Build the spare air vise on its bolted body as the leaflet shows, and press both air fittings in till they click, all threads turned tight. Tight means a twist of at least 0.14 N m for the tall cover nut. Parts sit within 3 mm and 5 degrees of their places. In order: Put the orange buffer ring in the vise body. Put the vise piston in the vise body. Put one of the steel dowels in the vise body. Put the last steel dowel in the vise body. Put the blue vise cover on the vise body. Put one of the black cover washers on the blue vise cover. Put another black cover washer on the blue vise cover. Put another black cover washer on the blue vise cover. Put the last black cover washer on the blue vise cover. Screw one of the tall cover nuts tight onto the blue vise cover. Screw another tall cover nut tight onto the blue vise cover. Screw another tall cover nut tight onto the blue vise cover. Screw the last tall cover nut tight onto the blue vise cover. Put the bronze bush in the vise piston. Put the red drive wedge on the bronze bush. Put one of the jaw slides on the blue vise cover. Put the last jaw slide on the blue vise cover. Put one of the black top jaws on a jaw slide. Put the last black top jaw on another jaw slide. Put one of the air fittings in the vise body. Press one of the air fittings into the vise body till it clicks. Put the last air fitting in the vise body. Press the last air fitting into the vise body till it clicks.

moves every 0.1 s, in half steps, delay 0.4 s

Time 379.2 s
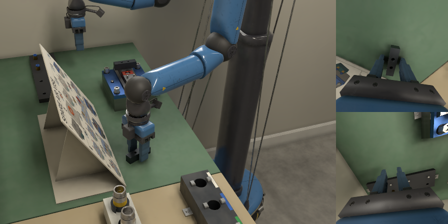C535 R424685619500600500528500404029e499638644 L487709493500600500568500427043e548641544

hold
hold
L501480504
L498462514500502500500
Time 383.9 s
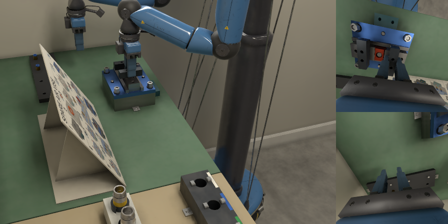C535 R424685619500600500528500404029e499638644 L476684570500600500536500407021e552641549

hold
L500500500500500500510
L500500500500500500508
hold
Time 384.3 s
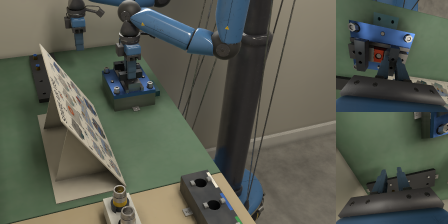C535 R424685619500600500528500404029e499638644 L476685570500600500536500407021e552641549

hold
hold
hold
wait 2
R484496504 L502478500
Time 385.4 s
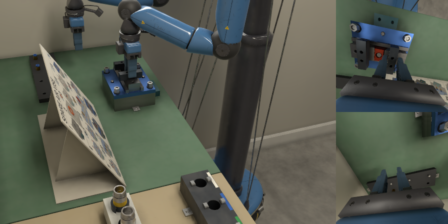C535 R421684619500600500528500404029e498637644 L476682570500600500536500407029e552641549

R439486514 L552516408498504500500
R453490512 L552516408498504500500
R467494508 L552516408498504500500
R479496507 L553516410498504498500
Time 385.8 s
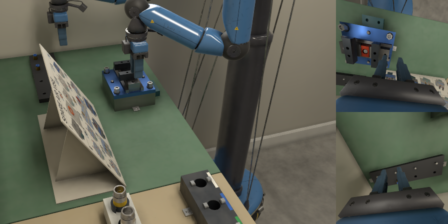C535 R405682623500600500528500404029e484632642 L484677556500600501534501406029e559641547

R490496503 L549514411498504498500
R496498501 L547514415
L541514426498502500500
L534512439
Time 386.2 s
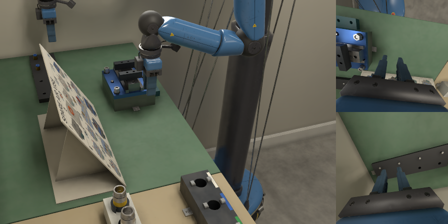C535 R396680626500600500528500404029e474626642 L495681535500600501531501405029e571639551

L525508458498502500500
L515504474
L506502487
hold
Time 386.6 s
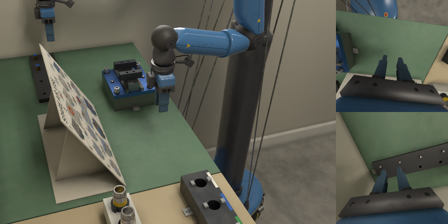C535 R395680626500600500528500404029e473626642 L505684518500600501529501404029e572638559

hold
L500502500
R502508500e500510500 L500510500e500510498
R502524500e500524500 L502524500e500526498
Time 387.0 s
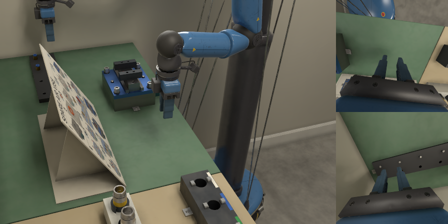C535 R395680626500600500528500404029e473626642 L507685513499600500529500404029e570638562

R500540500e500536500 L502538500e500538500
R498550500e500540500 L500548500e500540500
R498550500e500540500 L498550500e500540500
R500542500e500540500 L500544500e500540500
R502536500e500540500 L500538500e500540500
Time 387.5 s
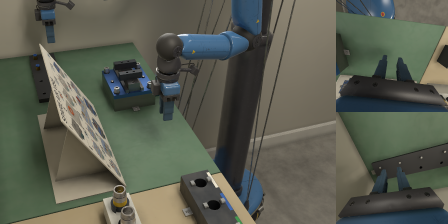C535 R395683626500600500528500404029e473628642 L507688513500600500528500404029e570641562

R502536500e500540500 L500536500e498540498
R500532500e500540500 L500532500e498540498
R500520500e498534500 L500520500e498536498
hold
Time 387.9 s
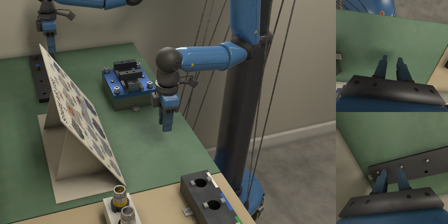C535 R395693626500600500528500404029e473637642 L507698513500600500529500404029e570650562

hold
L502500500
hold
hold
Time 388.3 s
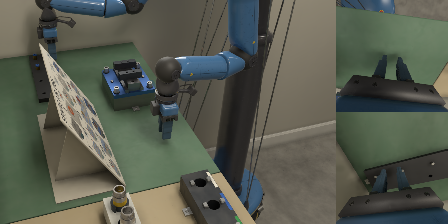C535 R395700626500600500528500404029e473646642 L507705513499600500529500404029e570659562

R481494509500500500509
R460488515
R439480524
R427476528
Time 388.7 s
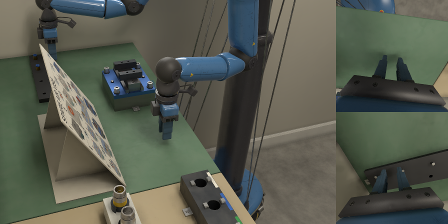C535 R395700626500600500528500404029e473646642 L507705513499600500529500404029e570659562

R431482527
R446494521
R469508512
R490516503
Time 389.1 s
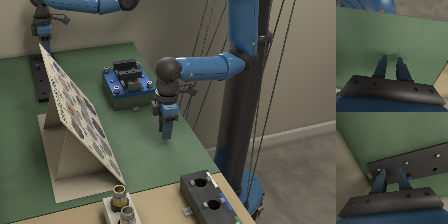C535 R387697629500600500528500404037e466641642 L508705513499600500529500404029e570659562

R500512500
R500502500
hold
hold
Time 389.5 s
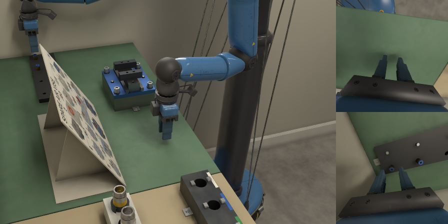C535 R375696634500600500528500404038e454629643 L507705513500600500529500404029e570659562

hold
R500510500
R500522500
R498528500
R498530500
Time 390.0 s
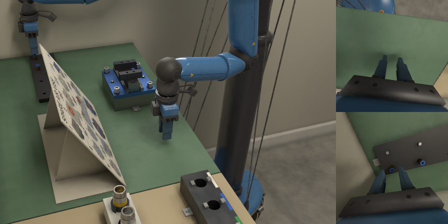C535 R375698634500600500528500404038e454629643 L507705513499600500529500404029e570659562

R500524500
R500514500
R498506498
R500502500
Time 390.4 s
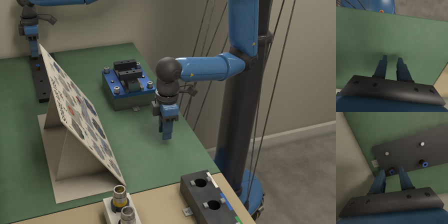C535 R374702634500600500528500404038e452628643 L507705513499600500529500404029e570659562

hold
R502500500500500500469
hold
R500500500
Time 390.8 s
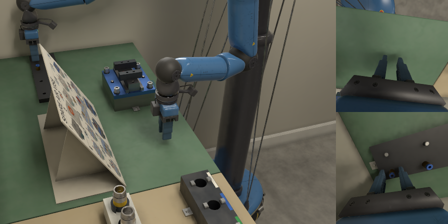C535 R374706634500600500528500404038e451625643 L507705513499600500529500404029e570659562

hold
hold
hold
hold
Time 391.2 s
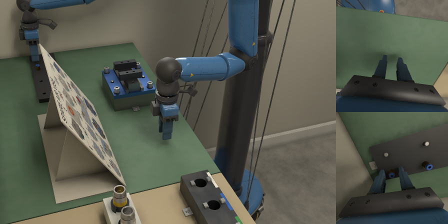C535 R374706634500600500528500404038e451626643 L507705513499600500529500404029e570659562

hold
R502476500
R506456497
R527454490
R552456483
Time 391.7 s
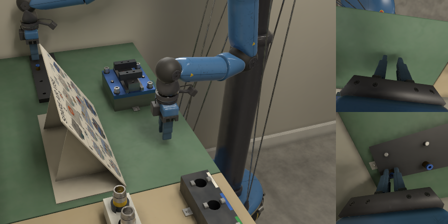C535 R374706634500600500528500404015e451626643 L507705513499600500529500404029e570659562

R568460477
R583462473
R595464469
R598464467
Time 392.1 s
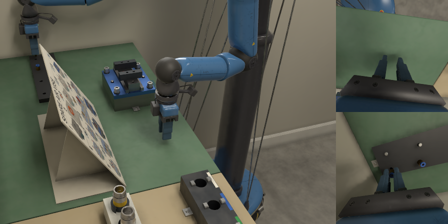C535 R376699633499600500528500404015e456632643 L507705513500600500529500404029e570659562

R597464467498500500500
R595464467495500511500
R592464466492500519500
R592464464491500521500
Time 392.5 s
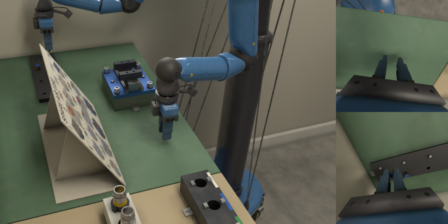C535 R394690627499600500528500404015e472645642 L507705513500600500529500404029e570659562

R592466464490500519500
R594470463490500515500
R596474463489500511500
R598480463489498508500
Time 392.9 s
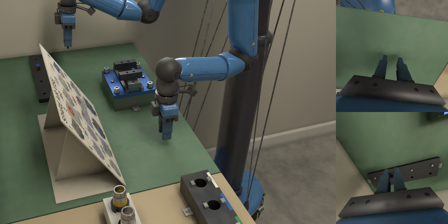C535 R415682619490599497528500404015e491655642 L507705513500600500529500404029e570659562

R600486463488498504500
R602490462490498499500
R604494462491498495500
R604498462493498491500
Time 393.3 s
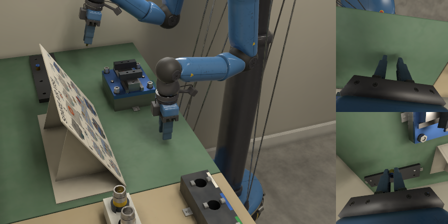C535 R435675611477597490528497404015e510660646 L507705513500600500529500404029e570659562

R606502462493498491500
R606502462493498491500
R602510464494498487500
R597530469502498484500
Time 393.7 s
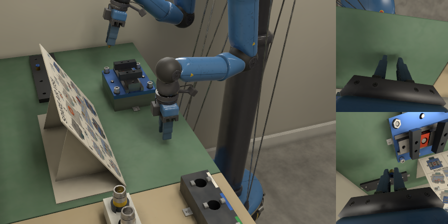C535 R458672603476596483529490405015e524661653 L507705513500600500529500404029e570659562

R582556477512500482500
R551580489522500481500
R524590499526500482500
R510582503522500485500
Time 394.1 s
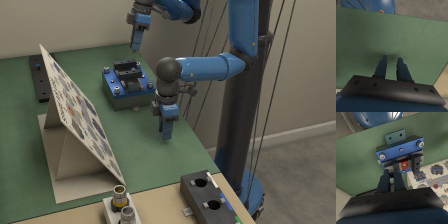C535 R481673595483596478529484406015e530661661 L507705513500600500529500404029e570659562

R504564503517500490500
R500542502
R500524502
R502510502
